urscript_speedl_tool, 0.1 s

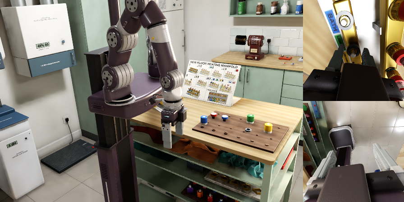R 53 489 856, 0 100 0, -48 0 -88, 94. L -20 672 1882, 0 100 0, 100 0 9, 46. Base. Camera 759, -2 37 93, 100 6 0

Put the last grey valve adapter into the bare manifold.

speedl(in_tool([0.000, 0.000, 0.000, 0.00, 0.00, 0.00]), a=5) # right
rq_move(0) # right
speedl(in_tool([-0.039, 0.006, -0.120, 0.00, -0.02, 0.09]), a=5) # left
rq_move(130) # left
set_base([0.000, 0.000, 0.00])
